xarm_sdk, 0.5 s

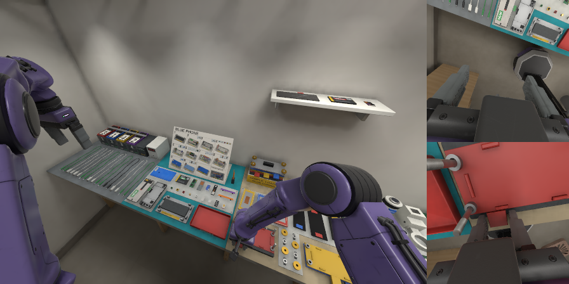R 386 -46 21, 0 0 -100, -14 -99 0, 38. L 416 569 468, 0 0 -100, 0 -100 0, 94. Base. Camera 135 18 765, 78 17 -60, 21 -98 0
right.set_servo_cartesian([386.5, -46.5, 20.5, -179.8, -0.2, -8.3])
right.set_gripper_position(344)
left.set_servo_cartesian([415.8, 568.5, 468.3, -180.0, 0.0, 0.0])
left.set_gripper_position(850)
base.move(0.0, 0.0, 0.0)

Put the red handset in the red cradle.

right.set_servo_cartesian([386.6, -46.0, 52.7, -179.7, -0.2, -8.3])
left.set_servo_cartesian([416.0, 568.5, 468.1, -180.0, -0.1, 0.0])
base.move(-0.1, 0.0, 0.0)
